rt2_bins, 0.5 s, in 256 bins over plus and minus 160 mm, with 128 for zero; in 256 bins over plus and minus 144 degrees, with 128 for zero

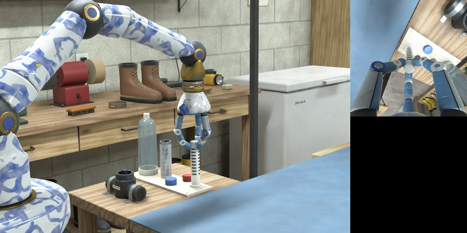R 635 5 131, 1 -1 -100, -2 100 -1, 18, tips 0 -16 145, 15 9 145, -15 8 145. Base. Camera -404 -1121 515, 64 74 -19, 76 -66 -2

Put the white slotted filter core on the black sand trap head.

0 113 136 166 128 128 130 215 128 128 128 128 128 128 128 128 128 128 128 128
